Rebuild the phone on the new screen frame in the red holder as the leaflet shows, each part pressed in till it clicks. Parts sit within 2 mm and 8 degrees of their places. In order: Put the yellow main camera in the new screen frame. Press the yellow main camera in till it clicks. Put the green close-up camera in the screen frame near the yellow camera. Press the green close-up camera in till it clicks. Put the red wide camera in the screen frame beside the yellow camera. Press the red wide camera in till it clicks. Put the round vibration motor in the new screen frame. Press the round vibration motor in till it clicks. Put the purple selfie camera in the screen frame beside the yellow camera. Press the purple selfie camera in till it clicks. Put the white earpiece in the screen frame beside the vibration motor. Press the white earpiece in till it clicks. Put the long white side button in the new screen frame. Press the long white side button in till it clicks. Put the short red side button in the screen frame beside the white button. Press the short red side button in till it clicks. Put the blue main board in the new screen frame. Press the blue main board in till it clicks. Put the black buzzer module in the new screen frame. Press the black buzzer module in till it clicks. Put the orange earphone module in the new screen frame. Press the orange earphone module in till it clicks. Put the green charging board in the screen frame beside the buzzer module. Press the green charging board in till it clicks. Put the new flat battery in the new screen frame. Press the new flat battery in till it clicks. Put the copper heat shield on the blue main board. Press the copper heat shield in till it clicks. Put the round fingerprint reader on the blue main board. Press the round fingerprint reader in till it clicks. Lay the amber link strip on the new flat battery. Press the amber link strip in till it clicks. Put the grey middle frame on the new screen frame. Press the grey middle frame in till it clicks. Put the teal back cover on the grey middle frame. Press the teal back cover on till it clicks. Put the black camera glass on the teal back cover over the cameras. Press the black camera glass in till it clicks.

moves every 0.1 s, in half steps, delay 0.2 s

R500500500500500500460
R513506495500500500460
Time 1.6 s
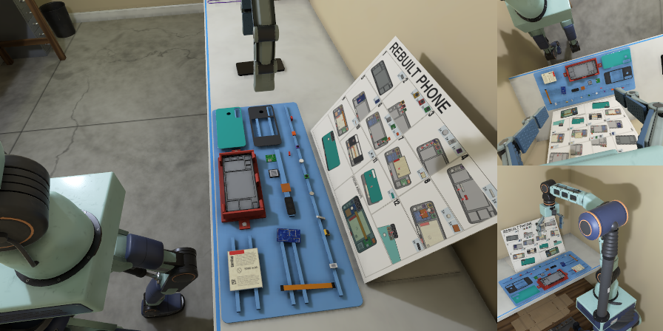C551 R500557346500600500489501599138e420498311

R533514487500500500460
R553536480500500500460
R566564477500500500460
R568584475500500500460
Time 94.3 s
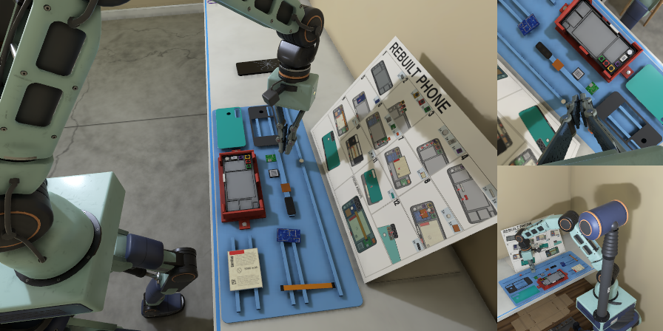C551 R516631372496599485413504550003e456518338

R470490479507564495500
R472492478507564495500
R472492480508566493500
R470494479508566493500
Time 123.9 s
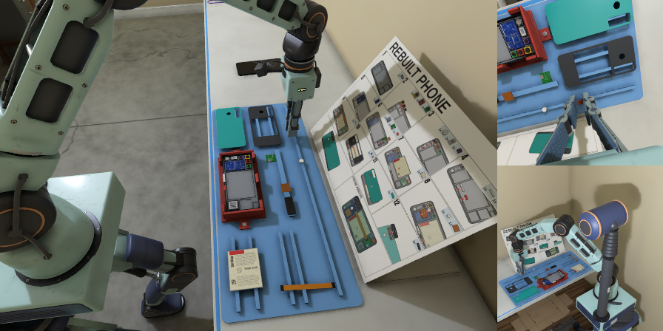C551 R522633390501600498488502599013e458525347

R455484401490500500500
R454490398488500500500
R453494400488500500500
R456500399488500500500
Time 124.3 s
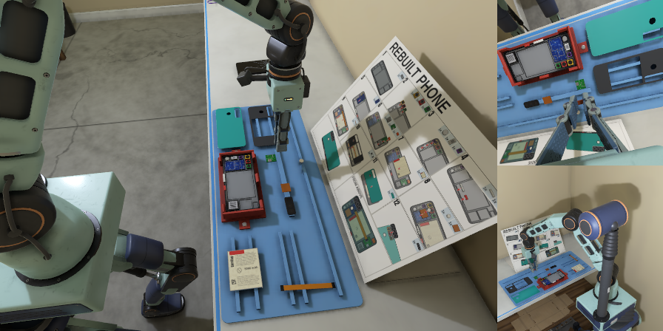C551 R512627367502600490488510599013e446511336

R455504401490500500500
R456510405490500500500
R458514409490500500500
R469516432
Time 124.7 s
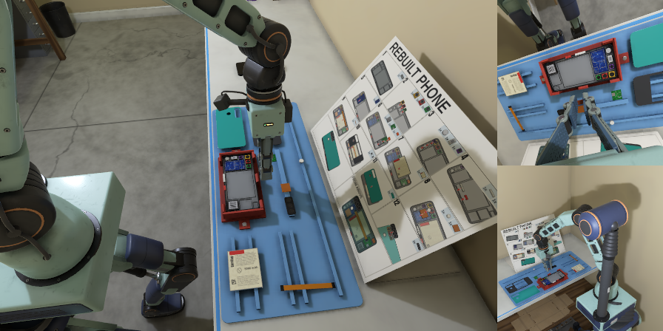C551 R503628348502599484488516598013e439506329

R481516455
R490512478
hold
hold
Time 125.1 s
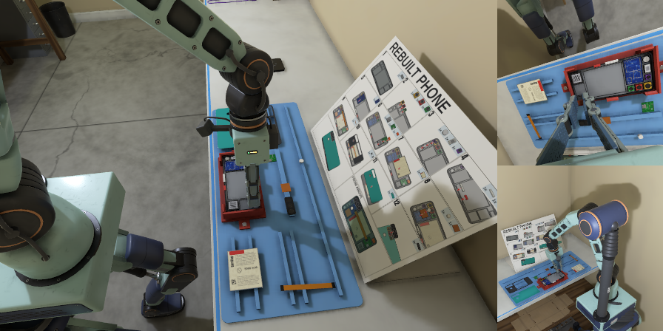C551 R497631335502598481488519597013e435503324

hold
hold
R500504502
R500506502
R500506500
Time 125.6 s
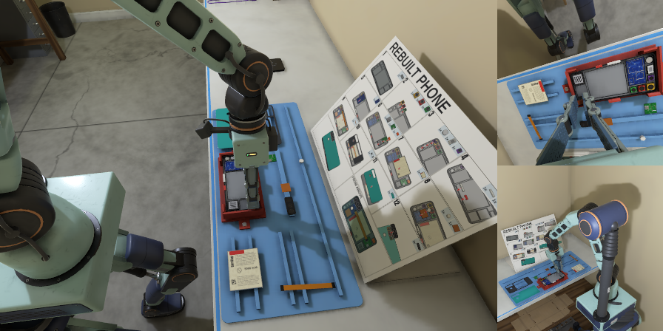C551 R496631335502598481488519597013e435503324

R500504500
R500504500
hold
R500502500
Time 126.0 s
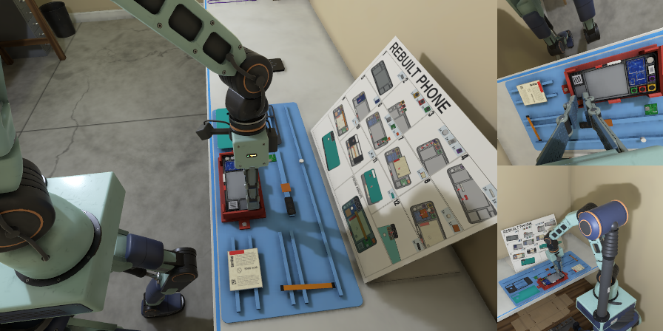C551 R496633335502598481488519597013e435503325

hold
hold
hold
R500500500500500500504
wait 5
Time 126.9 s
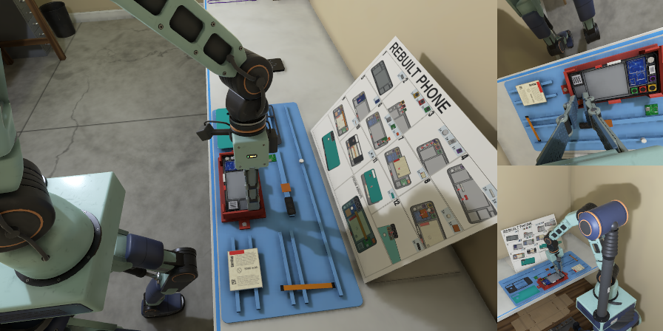C551 R497633335502598481488519597013e436504325

R500498498
R502492498502496500500
R502490498508490502500
R504494499514486503500
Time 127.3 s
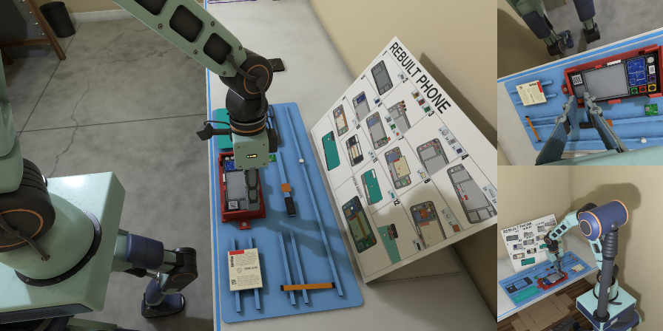C551 R497633335502598481488519597017e435503324

R507498497518482504500
R509500498519480506500
R506500499518482504500
R504500499512486502500
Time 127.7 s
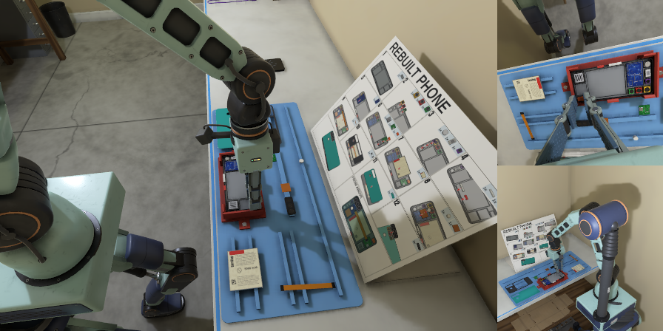C551 R497631335502599490478511597018e435502321

R502500500506492501500
R502500500
hold
hold
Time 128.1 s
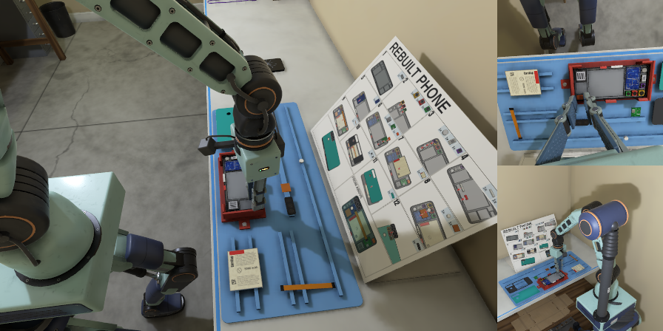C551 R498632334500600499468501595017e436502318

hold
R494500511500500500540
R489500522500500500540
R486500526500500502540
R488500526500500502540
